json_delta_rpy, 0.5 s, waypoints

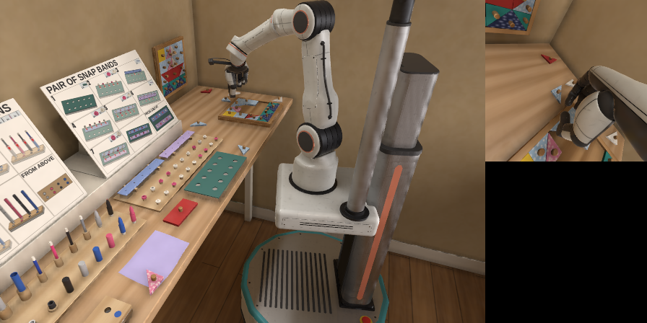R 424 -481 54, 2 -4 -100, 22 -97 4, 5, tips 24 48 154, 25 86 157, 9 62 105, -14 57 94, -31 56 85. Base. Camera 192 991 640, 10 -84 -54, -99 -12 0

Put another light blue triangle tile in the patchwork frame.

{"arm": {"position": {"x": 22.2, "y": -43.7, "z": -3.4}, "rotation": {"roll": -0.2, "pitch": 0.7, "yaw": -39.3}, "thumb": {"thumb_x": 0.2, "thumb_y": 0.4, "thumb_z": 0.0}, "index": {"index_x": -0.2, "index_y": -0.5, "index_z": -0.2}, "middle": {"middle_x": -0.1, "middle_y": 0.3, "middle_z": 0.4}, "ring": {"ring_x": -0.1, "ring_y": -0.1, "ring_z": -0.1}, "little": {"little_x": 0.9, "little_y": 0.1, "little_z": -0.7}}, "base": {"forward": -0.1, "left": -0.1, "turn_left": 0.0}}
